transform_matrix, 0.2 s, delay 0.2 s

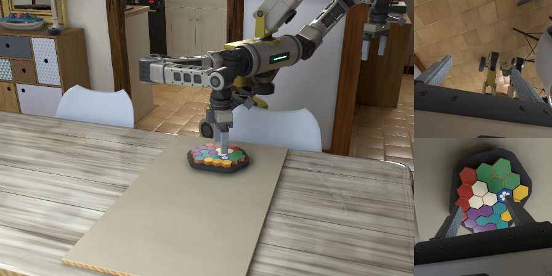R 277 -466 71, 0 0 -100, 87 -50 0, 80. L 352 265 249, 0 0 -100, 0 -100 0, 110. Base. Camera 1188 -1325 645, -69 60 -40, 66 75 -1
right matrix: 0.499 0.866 0.001 0.277 0.866 -0.499 -0.003 -0.466 -0.002 0.002 -1.000 0.071; gripper: 0.080
left matrix: 1.000 -0.004 0.000 0.352 -0.004 -1.000 0.001 0.265 0.000 -0.001 -1.000 0.249; gripper: 0.110
base: 0.000 0.000 0.000

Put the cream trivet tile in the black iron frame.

right matrix: 0.499 0.866 0.000 0.268 0.866 -0.499 -0.003 -0.457 -0.003 0.001 -1.000 0.148; gripper: 0.110
